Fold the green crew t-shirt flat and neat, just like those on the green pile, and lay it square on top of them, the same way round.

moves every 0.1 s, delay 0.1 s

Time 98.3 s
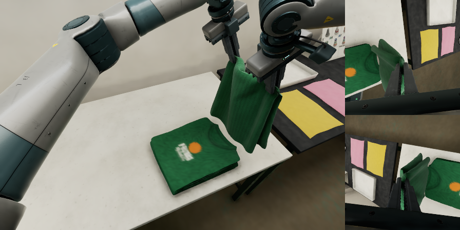C548 R574586348541587526420549465008e625515302 L557586388548587511580452534008e454547336 E500548

R511496515 L518497497498501499500
R509497511503499501500 L515497497498501499500
R506498509e506502496 L511498498
L506498498
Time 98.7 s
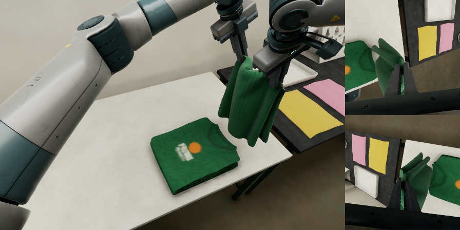C548 R577585352540587529420549465008e628516300 L562585387548587508581452535008e461547335 E500548

R501498502501499500500
hold
hold
hold
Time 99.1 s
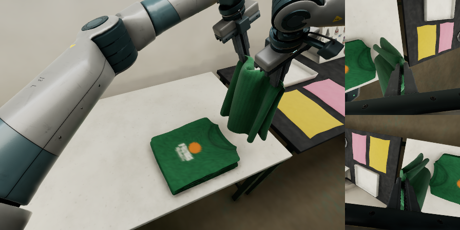C548 R578585353540587530420549465008e628516299 L563585387549587508580452535008e462547335 E500548

hold
hold
R497498498 L498499498
R496498498 L496499498
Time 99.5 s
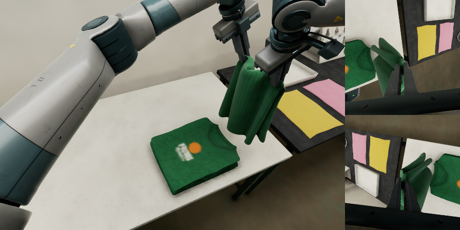C548 R578585353540587530420549465008e628516299 L563586387549587508580452535008e462547335 E500548

hold
hold
hold
hold
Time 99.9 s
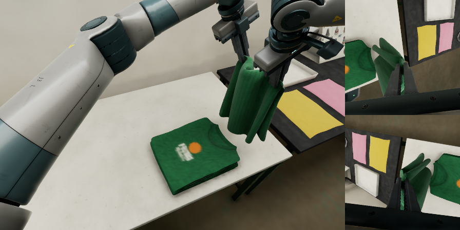C548 R577585353540587530420549465008e628516299 L563586387549587508580452535008e461547335 E500548

hold
hold
hold
hold
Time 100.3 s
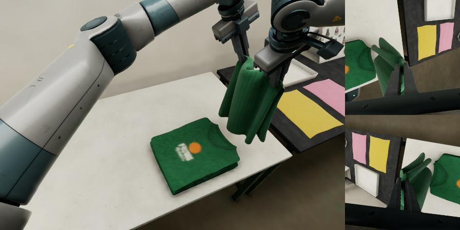C548 R577585353540587530420549465008e628516299 L563586387549587508580452535008e461547335 E500548

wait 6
R500499497500501500500 L498498500
R501499496499501500500 L497498502
R502499494499502500500 L497498503501500500500
R502499493498502500500 L497498504502499500500
R503499492498502499500 L497498506503499500500
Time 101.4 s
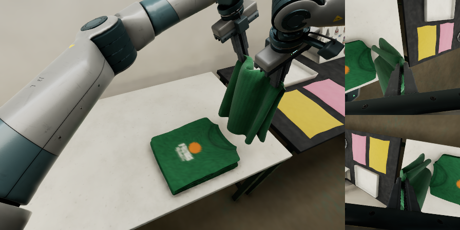C548 R578585352540587529420549466008e628516299 L563585388549587508580452535008e461547335 E500548

R504499491497502498500 L496498507503498500500e501497499
R504499490497502498500 L496499509504498501500e502496498
R505499490497502497500 L496499509504498501500
R505499489497502497500 L496500510504498501500
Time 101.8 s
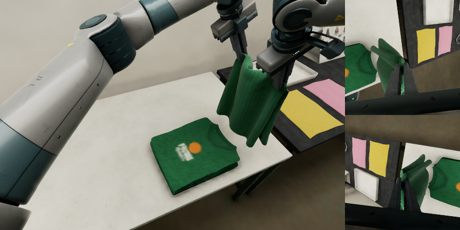C548 R580585350542587525420549466008e628516299 L562585391548587513580451535008e461546335 E500548

R506500489497502497500 L496499509504498500500
R505500490497502498500e499496499 L497500509504498500500
R505500492498502498500e498493498 L498500507504498500500
R504499494499502498500e496491498 L499500505
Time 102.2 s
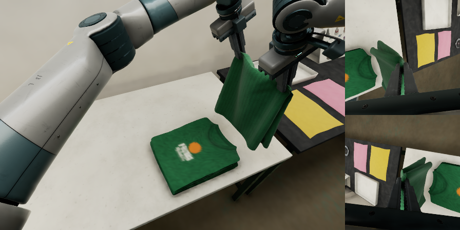C548 R582586347545587522420550466008e628515298 L561586395547586517579450534008e461545335 E500548

R503500496499501498500e496492499 L499500503502499499500
R502503498e496496501 L500503502
R502508499500500498500 L501508501501500498500
R502514500 L502514500
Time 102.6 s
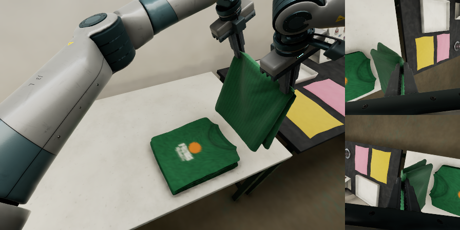C548 R583587346547586520421551466008e627512298 L562587397548586520579449534008e461546335 E500548

R503519500501500498500 L502520500501500498500
R502523500501500498500 L502523500
R502525499 L502524500501500498500
R501522499501500499500 L501522499
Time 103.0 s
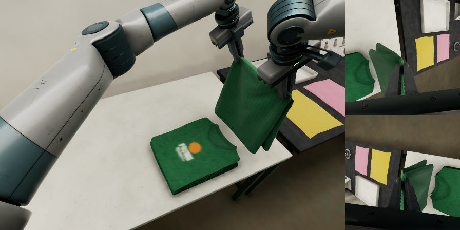C548 R585593347549585521422553467008e627516300 L563593397549585520578447534008e460552335 E500548

R500519499501500499500 L500518499
R498512498 L498512498501500499500
R495507497 L495507496
R491503495 L490503495
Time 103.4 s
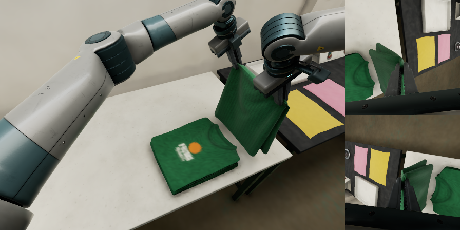C548 R585600346550584521423554467008e627519302 L563599397550584521577446533008e458556336 E500548

R486501493 L485502493
R481501491e486496511 L482501491e480501503
R478500490 L478501490
R476500489 L476500488
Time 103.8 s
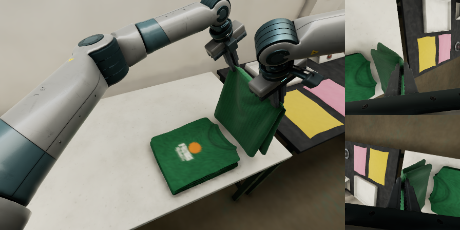C548 R581601345550584521423554467008e623518305 L559601395550584521577445533008e451556337 E500548

R475500488 L475500488
R475501488 L475500487
R476501488 L476500488
R478501489 L477501489
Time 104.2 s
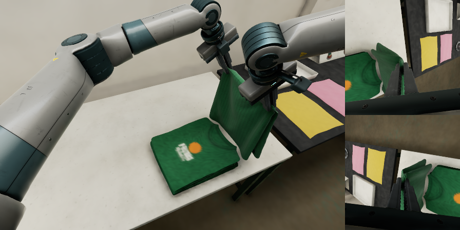C548 R573601341550584522423554467008e617517310 L552601392550584522577445533008e442557338 E500548

R479501490 L478501490
R480501490 L480501490
R480501490 L480501490
R480501490e480497511 L480501490
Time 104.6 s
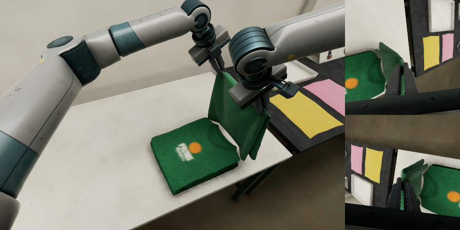C548 R567602339550584522423554467008e611516313 L545602389550584521577445533008e434559338 E500548

R480502490 L480502490
R480502491 L480502490
R480502490 L480502490
R481502491 L481502491
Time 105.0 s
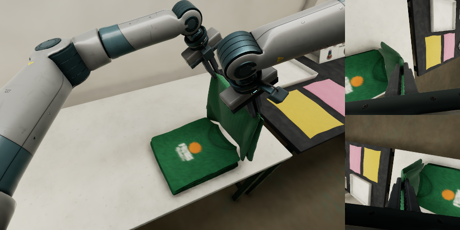C548 R561603336550584522423554467008e605515317 L539603387550584521577445533008e427560338 E500548

R482502491 L482502491
R484502492 L484502492
R486501492 L486501492e486500498
R488501493 L488501493
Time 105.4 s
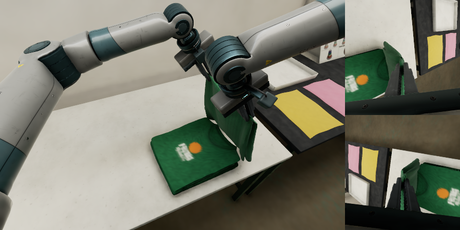C548 R555604333550584522423554467008e600515320 L534604384550584521577445533008e421561337 E500548

R489501494 L489500494
R491501495 L491501495
R493500497 L493500496
L496500497
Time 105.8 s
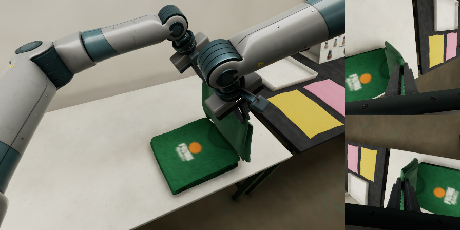C548 R552604332550584521423554467008e596515321 L530604383550584521577445533008e418561337 E500548

R498499498
R499499498
hold
hold
hold
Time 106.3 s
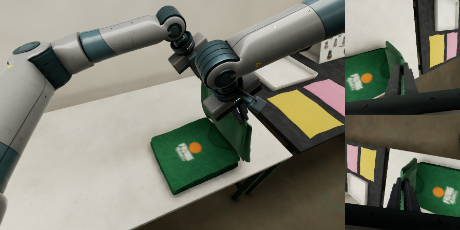C548 R552604332550584521423554467008e596515321 L530604382550584521577445533008e418561336 E500548

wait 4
R498500498 L498500498
R496502497500500499500 L496502497500499500500
R493504495 L493504495
R490506494 L490505494
R487507493 L487506493
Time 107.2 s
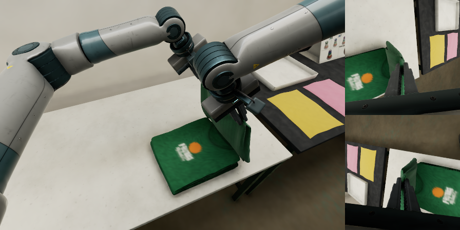C548 R550605331550584521423555467008e593516323 L529605382550584521577446534008e416561336 E500548

R484508492 L484508492
R482510491e476505510 L482510491
R480512490 L480512490
R479514489501500499500 L478514489
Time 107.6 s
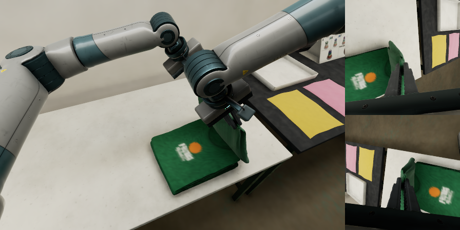C548 R546609329551584521423555467008e586517326 L524609380550584522577445534008e410564335 E500548

R478515489 L478515489501501499500
R478515489 L478515489
R478516489 L478515489
R478516489 L479516489500500499500
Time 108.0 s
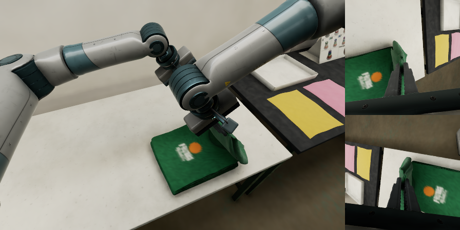C548 R539614326551583522424556467008e576521330 L517614377551583522576445533008e403568332 E500548

R479517489500500499500 L479516489
R479517489 L479517489500500499500
R479518489501500499500 L479517489
R479518489501500499500 L479517490501500499500
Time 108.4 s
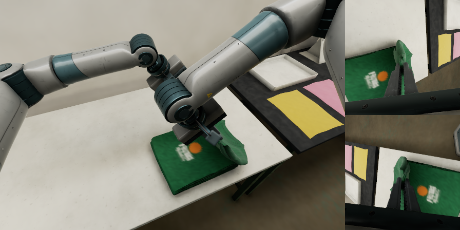C548 R532620323552582522424557467008e566526333 L510620374552583522576444533008e395572328 E500548

R480518489 L480518489
R481518490501500499500 L480519489501500498500
R481519490 L481519490
R481519490501500499500 L481520490
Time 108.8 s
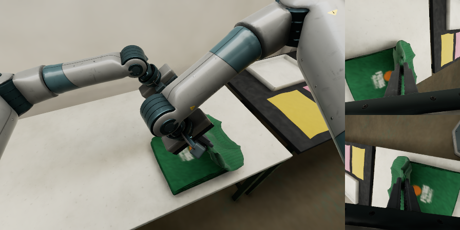C548 R525626320553581523425558468008e556532335 L503626371553582523575442532008e388577324 E500548

R481520490 L481519490501500499500
R482520490501500498500e469517501 L482520490501500498500
R482520490 L482520490e481511485
R482520490501500498500 L483520490500500498500e481510485
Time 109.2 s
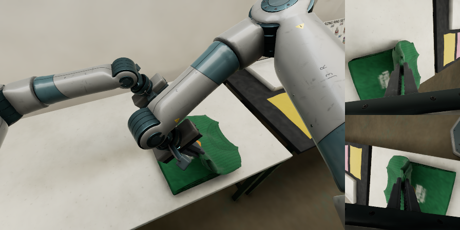C548 R519632317555580523426560468008e546538336 L497632368554580524574441532008e381581319 E500548

R482520491 L483519491501500498500
R483521491501500499500 L484520491
R484521491501500499500 L484521491
R484522491 L484521491501500499500
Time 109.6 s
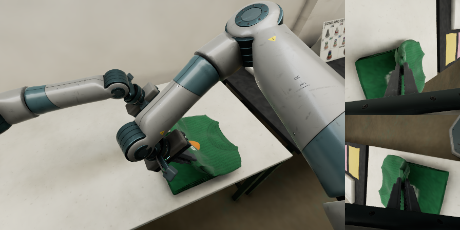C548 R513639315557579524427561469008e537544335 L491639365556579524572439532008e376584314 E500548

R484522491501499499500 L484522491501500498500
R485522491501500498500 L484522491
R485522491 L484523491501500498500
R485523492501500498500 L485522492501500498500
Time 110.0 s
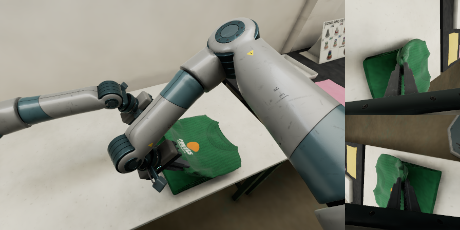C548 R508647312558578525429563469008e529552334 L486647363558578525571437531008e370588309 E500548

R486523493 L486523492501500498500
R487524492501499498500 L487523493501500498500
R487524493 L487524493501500498500
R488524493501500498500 L488524493501500498500
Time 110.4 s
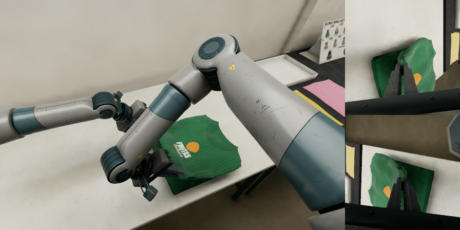C548 R503655310560576525430565470008e522559332 L481654361559576526570435531008e367592303 E500548

R489523493 L489523493501500498500
R490522494501500499500 L490522494501500498500
R491520495501500499500e489524493 L492519494501500498500
R493517496501500499500e494527494 L493517495
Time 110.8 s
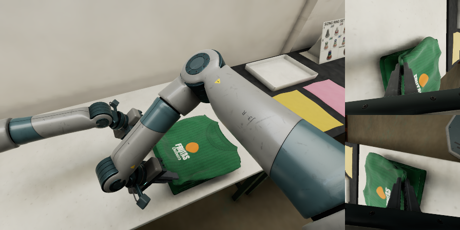C548 R499662309562574526432567470008e516566329 L477662359561575526568433530008e364595299 E500548

R494514496501500499500e498528495 L494514496501500499500
R496511497e499521496 L496511497501500499500
R497508497 L497508497
hold
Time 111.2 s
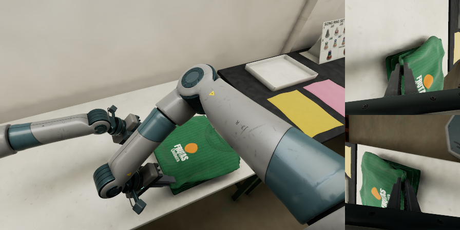C548 R497667308563573526433568471008e516574328 L475667358562574527567432529008e363597297 E500548

R500502498 L500501498
hold
hold
L501499499
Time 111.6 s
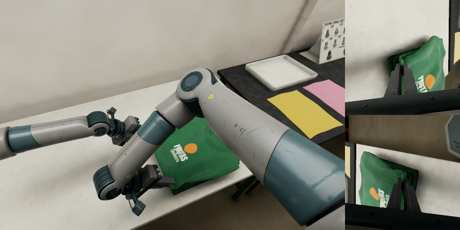C548 R497668307562573527433568471008e516574328 L475668358562573527567432529008e363597296 E500548

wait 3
R502500499 L502499499
hold
R502500499501500499500
hold
R501499499
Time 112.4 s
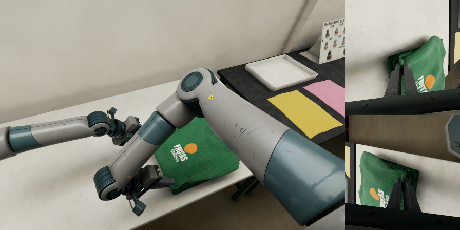C548 R497669308563573527433568471008e515575328 L475668358562573527567432529008e363598296 E500548

R501499499500500500500
hold
R501499499500500500524 L502499499500500500524
R501498499500500501500
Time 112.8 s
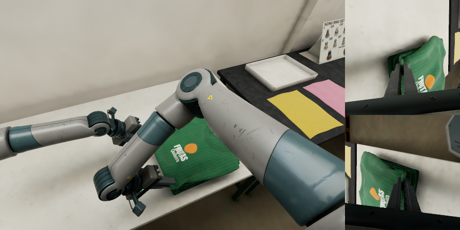C548 R497669308563573527433568471025e515575328 L475668358562573527567432529008e363598297 E500548

L501499500
hold
R500499499
R498498498 L499498498
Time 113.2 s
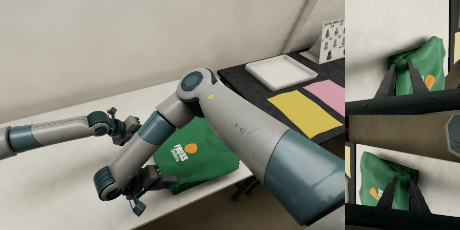C548 R497668308562573527433568471032e516574328 L475668358562573527567432529032e363598297 E500548

R496496497499500501500 L496496497500501501500
R493493495499500503500 L492493495499501503500
R490490494498500505500 L490490494498500504500
R489488494497500506500 L490488493498500506500
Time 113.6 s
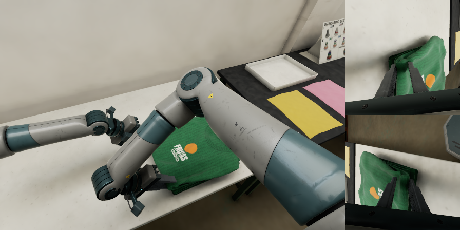C548 R495667306560575526431566470032e516573328 L473667357561575526569434530032e362596296 E500548

R489486494497500507500 L489487493497500507500
R490485494496500508500 L490485494496500509500
R491483495496500510500 L490483494495500510500
R492482496495500512500 L492482495495500512500
